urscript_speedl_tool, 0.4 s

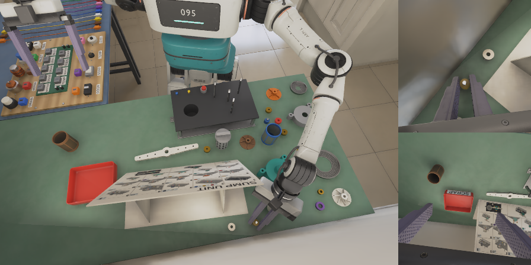R -414 448 434, 5 88 -48, 99 0 12, 128. L 161 754 41, -30 86 -42, -82 0 58, 20. Base. Camera 1572, -3 90 44, 100 3 0

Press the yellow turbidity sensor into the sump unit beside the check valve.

speedl(in_tool([0.000, 0.000, 0.000, 0.00, 0.00, 0.00]), a=5) # right
rq_move(0) # right
speedl(in_tool([-0.012, 0.003, -0.027, -0.05, 0.00, 0.07]), a=5) # left
rq_move(254) # left
set_base([0.000, 0.000, 0.000])
